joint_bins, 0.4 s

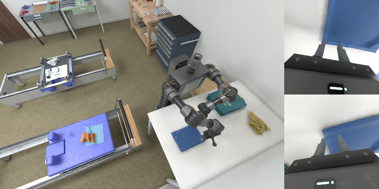R joints 110 11 -127 89 -57 18 -5, 577 -138 883, 3 -1 -100, -12 -99 0, 39. L joints 106 -19 -109 89 -67 11 12, 426 -119 883, 8 -1 -100, -12 -99 0, 39. Torso joints 676. Base. Camera 540 -765 2081, -49 24 -84, 47 88 -2

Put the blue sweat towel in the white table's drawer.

112 130 131 121 127 119 121 97 116 121 115 117 139 126 125 99 127 128 128 128
